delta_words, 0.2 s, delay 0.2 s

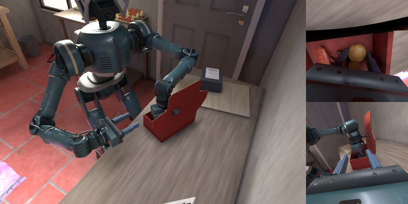R -77 586 555, 78 2 62, 62 0 -78, 55. L 64 717 644, 5 99 -15, -95 -1 -33, 52. Base. Camera 742, 1 66 75, 100 -2 0

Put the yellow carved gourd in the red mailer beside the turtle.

R right 0 L down 8 tipaway 0 open 10 B500500500
